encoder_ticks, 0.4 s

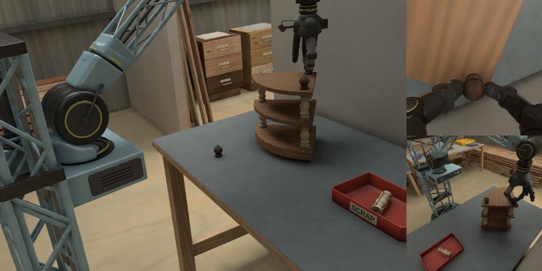R joints 0 45 -1 63 1 71 -53, 898 0 293, 0 0 -100, 61 80 1, 26, tips 0 -26 175, 30 101 173, 0 23 177, -30 102 173. Torso joints 475. Base. Camera -215 -1014 684, 49 78 -39, 82 -57 -10
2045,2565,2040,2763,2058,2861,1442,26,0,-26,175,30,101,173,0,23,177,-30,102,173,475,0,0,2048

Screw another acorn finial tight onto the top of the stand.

1986,2571,1925,2762,2143,2868,1886,11,0,-14,171,30,95,176,0,4,170,-30,96,176,476,0,0,2048
